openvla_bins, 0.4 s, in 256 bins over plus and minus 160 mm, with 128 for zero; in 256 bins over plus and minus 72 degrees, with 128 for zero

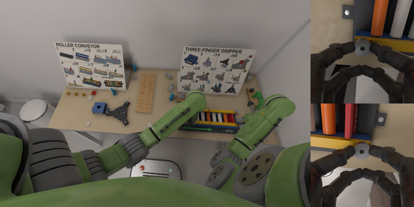R 484 128 747, 0 47 88, 100 -7 3, 17, tips 19 -16 146, 18 16 145, -18 5 142, -18 -5 142. L 163 109 759, 1 47 88, 100 0 -1, 17, tips 19 16 145, 18 -16 145, -18 -5 141, -18 5 141. Base. Camera 800, 0 -47 -88

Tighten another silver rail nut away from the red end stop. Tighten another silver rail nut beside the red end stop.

127 128 128 128 131 134 4 128 124 131 128 134 134 128 131 131 128 124 131 128 128 128 128 128 128 3 128 133 131 128 122 134 128 125 131 128 132 132 128 128 128
